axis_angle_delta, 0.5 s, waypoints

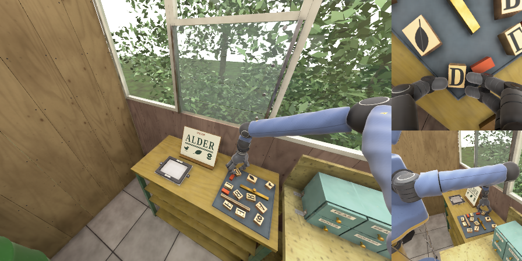R 773 -217 879, -1 -1 -100, -38 93 0, 35, tips 0 -29 158, 15 28 160, -15 28 160. Camera 146 4 1665, 81 10 -58, 12 -99 0

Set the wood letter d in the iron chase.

position: 0.0 0.0 -0.2; rotation: -0.55 -0.27 0.79 0.5; gripper: 3.0; thumb: 0.0 0.4 0.1; index: 0.0 -0.5 0.0; middle: 0.0 -0.5 0.0
